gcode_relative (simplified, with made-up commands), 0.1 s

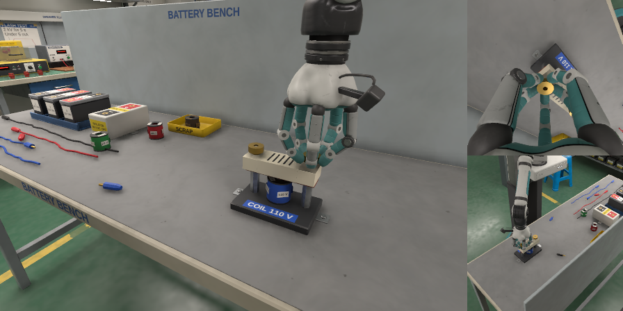R 499 -469 939, -1 0 -100, 4 100 0, 23, tips 0 -19 146, 18 -6 146, 11 16 145, -12 16 146, -18 -6 145. Base. Camera 95 -588 1128, 74 52 -42, 57 -82 -1

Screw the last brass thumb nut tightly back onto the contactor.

G91 G1 X-0.3 Y0.2 Z0.4 A0.0 B0.0 C-11.1 S8.3
